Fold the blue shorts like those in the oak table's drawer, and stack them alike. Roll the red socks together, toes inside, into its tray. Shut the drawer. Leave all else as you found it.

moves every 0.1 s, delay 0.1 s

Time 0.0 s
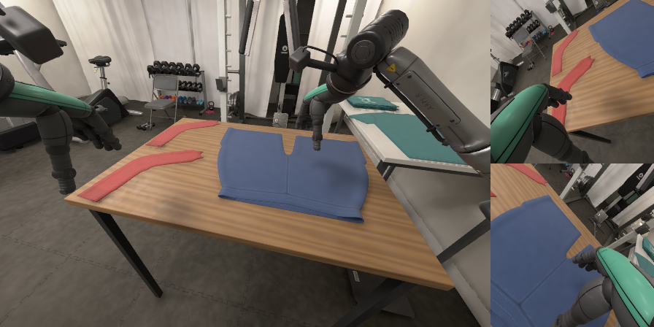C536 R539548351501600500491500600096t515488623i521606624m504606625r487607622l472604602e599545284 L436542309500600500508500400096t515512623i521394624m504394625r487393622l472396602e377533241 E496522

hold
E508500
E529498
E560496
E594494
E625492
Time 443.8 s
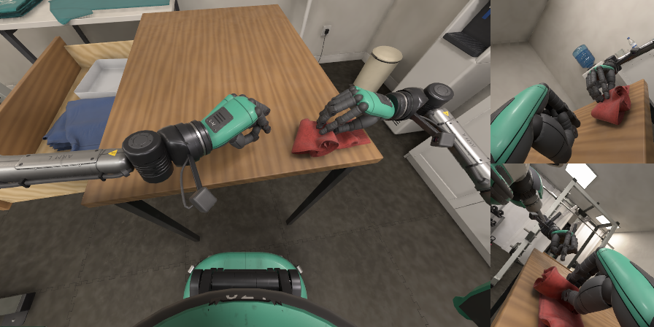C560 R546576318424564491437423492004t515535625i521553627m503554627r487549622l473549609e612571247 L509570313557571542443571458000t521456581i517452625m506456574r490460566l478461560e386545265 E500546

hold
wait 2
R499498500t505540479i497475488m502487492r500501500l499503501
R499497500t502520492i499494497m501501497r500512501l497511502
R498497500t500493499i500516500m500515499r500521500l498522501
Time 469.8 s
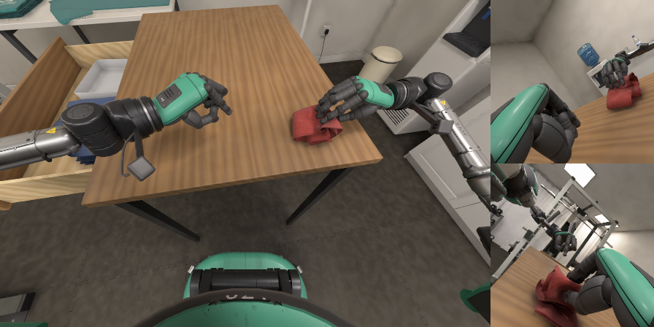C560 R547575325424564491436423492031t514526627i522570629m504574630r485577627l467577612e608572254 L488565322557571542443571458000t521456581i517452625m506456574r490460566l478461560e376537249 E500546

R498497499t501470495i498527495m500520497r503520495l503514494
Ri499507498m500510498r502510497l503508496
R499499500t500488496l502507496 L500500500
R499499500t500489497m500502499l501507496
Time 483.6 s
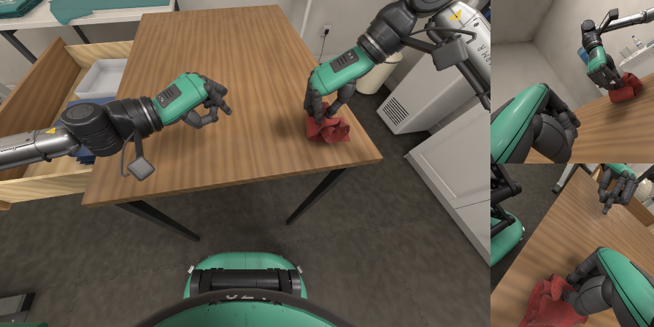C560 R543571325504600501400504493002t515534624i522552626m503552627r487548622l472549610e611552268 L488565322557571542443571458000t521456581i517452625m506456574r490460566l478461560e376537249 E500546

R501494500499500514500
R501496500499500511500
hold
R500499500500500502500
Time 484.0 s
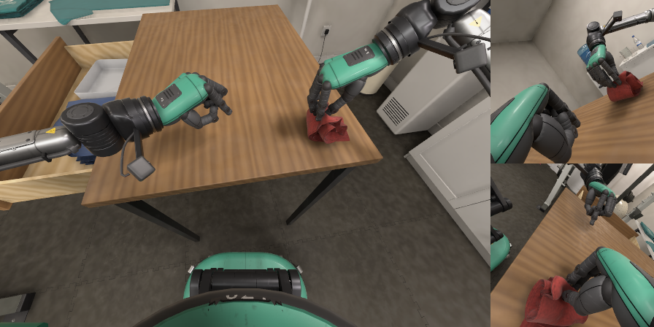C560 R542570325492600500401492493002t515535624i522552626m503552627r487548622l472549610e612553265 L488565322557571542443571458000t521456581i517452625m506456574r490460566l478461560e376537249 E500546

hold
R500500500
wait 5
R502499500500500504500e500505497
R504499501500500507500
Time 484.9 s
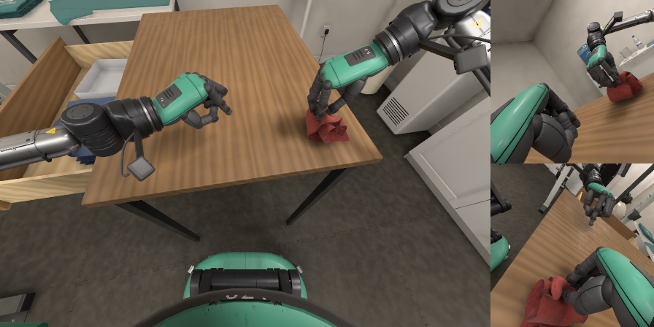C560 R543570325490600500401490493002t515535624i522552626m503552627r487548622l472549610e613554265 L488565322557571542443571458000t521456581i517452625m506456574r490460566l478461560e376537249 E500546

R507501501499500511500
R509501502499500514500
R510502502499500516500
R510501502499500517500
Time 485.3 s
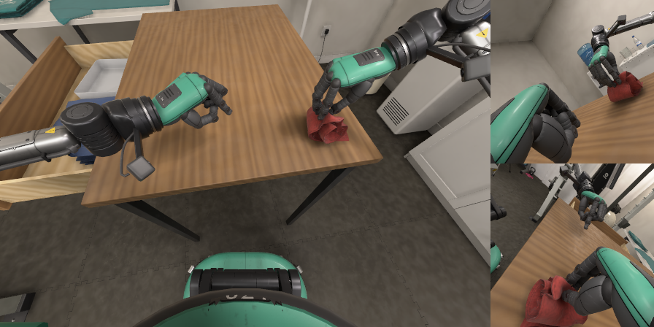C560 R545570325472596498404472493002t515535624i522552626m503552628r487548622l472549610e614557260 L488565322557571542443571458000t521456581i517452625m506456574r490460566l478461560e376537249 E500546

R511502502499500516500
R511503502499500516500
R511503502499500516500
R511504502499500516500
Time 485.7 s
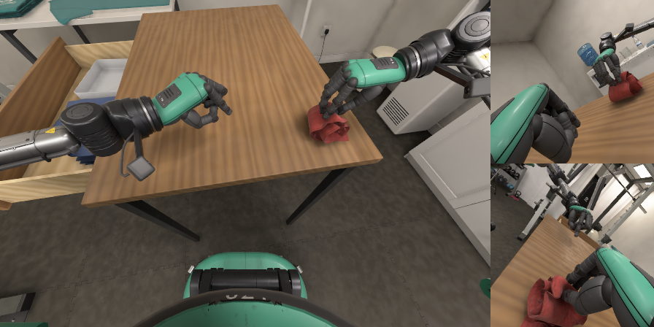C560 R548571326454589497412454494002t515535624i522553626m503552628r487548622l472549610e615560255 L488565322557571542443571458000t521456581i517452625m506456574r490460566l478461560e376537249 E500546

R512504501499500516500
R511504501499500516500
R509504501499500513500
R507503501499500509500
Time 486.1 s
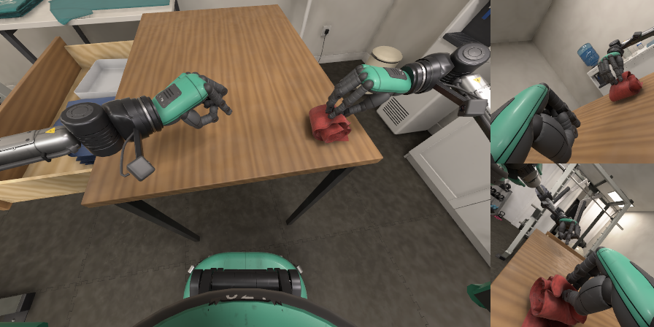C560 R552572327435576496424435495002t515536624i522553626m503553628r487548622l472549610e613565253 L488565322557571542443571458000t521456581i517452625m506456574r490460566l478461560e376537249 E500546

R504502501500500505500
hold
hold
hold
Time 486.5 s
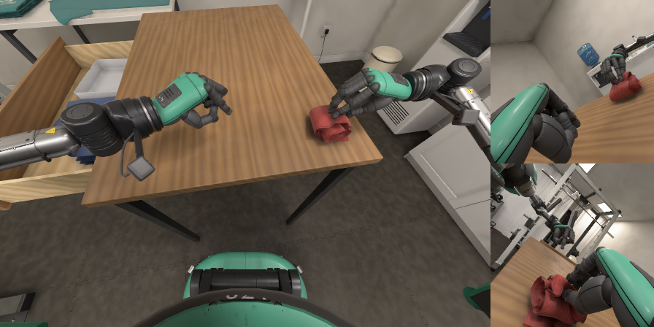C560 R553573327430572496428430495002t515536624i522553626m503553628r487548622l472549610e613566253 L488565322557571542443571458000t521456581i517452625m506456574r490460566l478461560e376537249 E500546

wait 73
R501500500500500501500
R502500500500500503500
R504501500500500504500
R505503500499500504500
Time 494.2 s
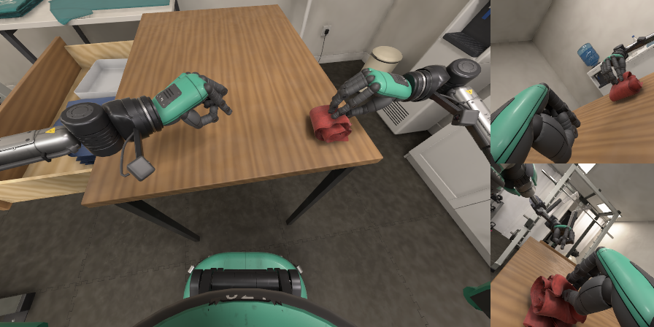C560 R554573327429570496430429495002t515536624i522553626m503553628r487548622l472549610e613566253 L488565322557571542443571458000t521456581i517452625m506456574r490460566l478461560e376537249 E500546

R506504501499500505500
R507504501500500505500
R508505501500499504500
R507506501500500504500
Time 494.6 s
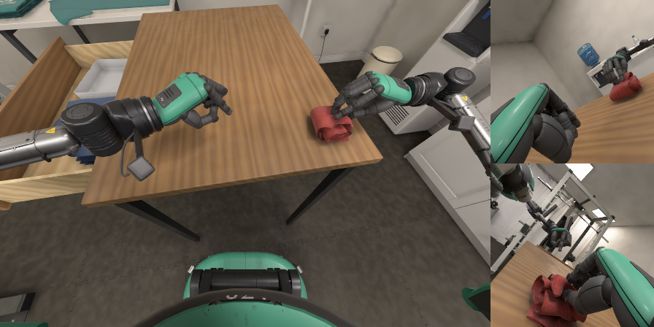C560 R556574327425566495435425495002t515536624i522553626m503553628r487548622l472549610e612568253 L488565322557571542443571458000t521456581i517452625m506456574r490460566l478461560e376537249 E500546

R506507501
R506507501500500501500
hold
hold
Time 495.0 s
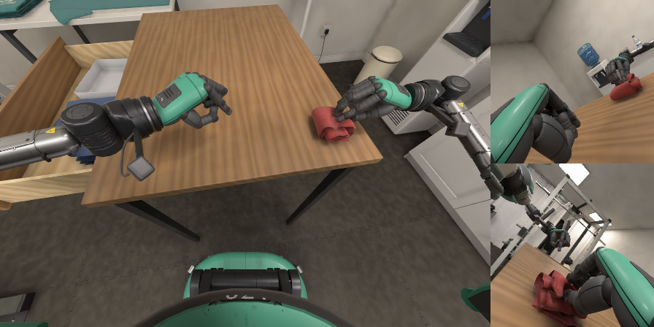C560 R559577328423563495437422495002t515536624i522553627m503553628r487548622l472549610e611569253 L488565322557571542443571458000t521456581i517452625m506456574r490460566l478461560e376537249 E500546

hold
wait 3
R500499500t505536483i496477490m502488493r499504501l498504501
R499498500t501505500i499506501m500514501r498524505l494521503
R499497500t500469503i500534502m500538501r497543503l496542499
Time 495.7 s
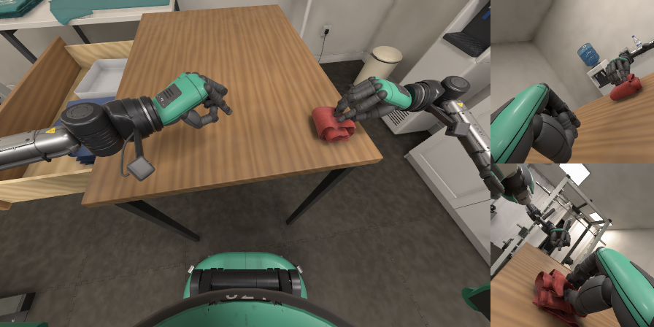C560 R558576328423563495437423495007t515537624i522558628m504561628r485563626l468562612e611568253 L488565322557571542443571458000t521456581i517452625m506456574r490460566l478461560e376537249 E500546

R498497500t500451499i499546499m500548498r499546499l502547492
R498497499t500452496i498541496m501538496r502534495l505531491
R498497499t501467493i499524495r503517496
Rt501471491i499509497r502508497l502505497
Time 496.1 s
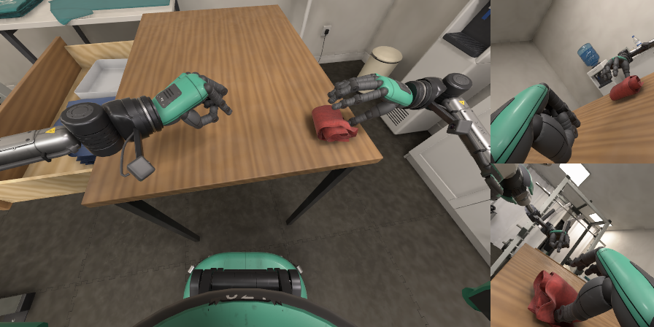C560 R558574328423563495437423495090t515500626i521604625m504605626r487604623l471602604e611568253 L488565322557571542443571458000t521456581i517452625m506456574r490460566l478461560e376537250 E500546

R500502501t501472491i500503499
R500502501t501473490
R499503500t501474490
R499503500t501475489l499502499
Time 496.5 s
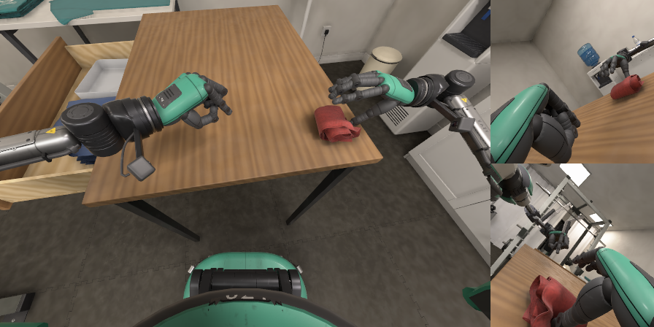C560 R557573328423563495437423495096t515491624i521606624m504606625r487606621l473603603e612568254 L488565322557571542443571458000t521456581i517452625m506456574r490460566l478461560e376537250 E500546

R501503500499500501500t501477489
R507500501t501478489
R513496501
R517492501
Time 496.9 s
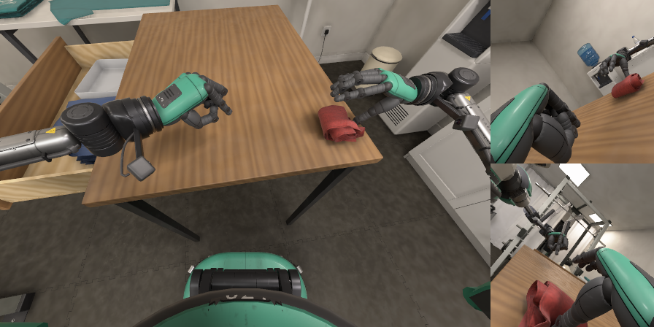C560 R559571328423563495437423495096t515479619i521606624m504606625r487607621l472604602e612567254 L488565322557571542443571458000t521456581i517452625m506456574r490460566l478461560e376537249 E500546

R516489501t501490495
R510488500500500498500t501499500
R504489500500500495500t500514507
R500487500501499492500t499517508
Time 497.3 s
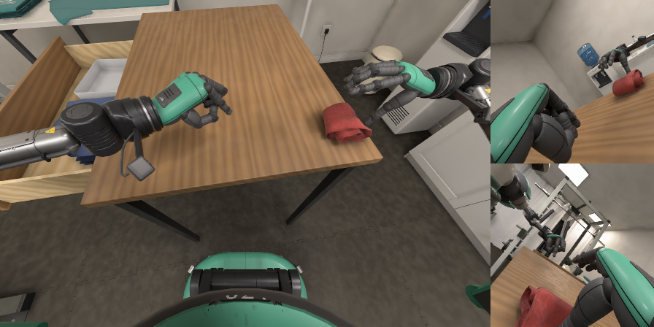C560 R564567328425566495434425495096t516477619i521606624m504606625r487607621l472604602e614564254 L488565322557571542443571458000t521456581i517452625m506456574r490460566l478461560e376537249 E500546

R499485500501499489500t499514506
R498485500501499487500
R498488500501499486500t500503501
R497492500501500485500
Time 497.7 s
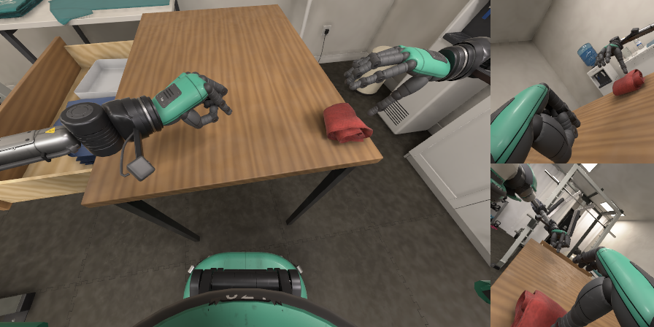C560 R563562328437577495423437493096t515487623i521606624m504606625r487607621l472604602e615559256 L488565322557571542443571458000t521456581i517452625m506456574r490460566l478461560e376537249 E500546

R495495500501500485500
R492497499501500485500
R490497498501500486500
R489498498501500486500
